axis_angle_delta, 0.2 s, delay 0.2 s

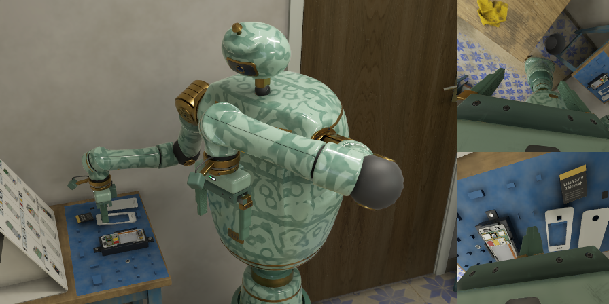R 240 -507 54, 0 1 -100, -43 -90 0, 0. L 368 184 436, 0 0 -100, 0 -100 0, 110. Base. Camera 1017 880 1074, -62 -64 -45, -72 69 -1

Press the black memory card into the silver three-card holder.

right position: -2.0 -9.5 0.0; rotation: -0.06 -0.07 1.00 1.7; gripper: 0.0
left position: 0.0 0.0 -0.1
base: 0.0 0.0 0.0
